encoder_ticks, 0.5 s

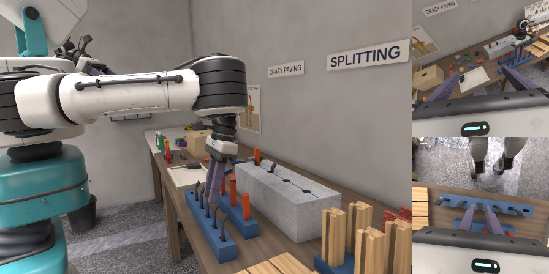R joints 92 40 -101 93 -74 86 -113, 430 -182 101, -25 7 -96, 28 96 0, 32. L joints 29 79 33 138 -70 88 22, 348 256 433, 69 -42 -59, -55 -83 -5, 128. Torso joints 371. Base. Camera 71 -738 399, 53 83 -19, 83 -55 -7
3096,2502,897,3106,1200,3025,765,32,2381,2945,2426,3620,1251,3055,2302,128,371,0,0,2048

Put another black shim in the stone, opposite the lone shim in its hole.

3098,2502,898,3106,1201,3026,765,9,2381,2945,2426,3620,1252,3055,2302,128,371,0,0,2048
